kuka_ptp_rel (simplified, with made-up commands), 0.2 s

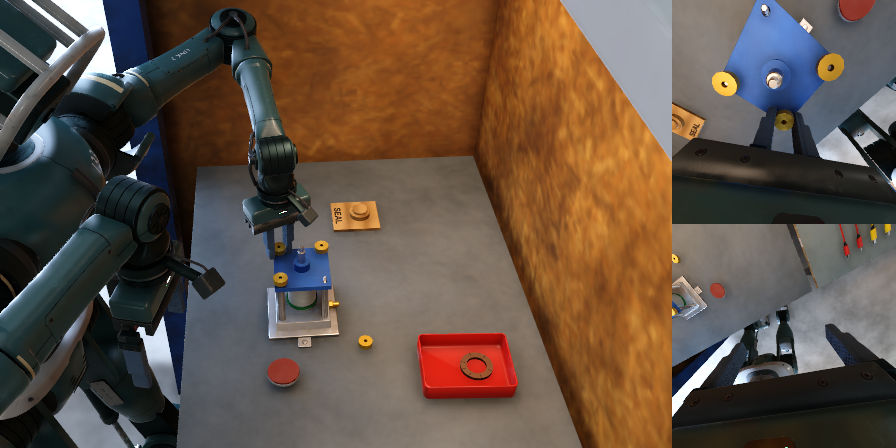R joints 132 53 -95 125 -53 98 -106, 299 -186 366, 0 0 -100, 0 -100 0, 110. L joints 105 63 -116 130 -93 77 -166, 341 243 134, 0 0 -100, -78 -62 0, 23. Torso joints 448. Base. Camera 610 -768 1105, -12 74 -66, 98 17 2

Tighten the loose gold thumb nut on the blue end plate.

L: PTP_REL {A1 -0.02, A2 0.03, A3 0.02, A4 0.01, A5 0.00, A6 0.00, A7 -0.31}
L: GRIP(0.0)
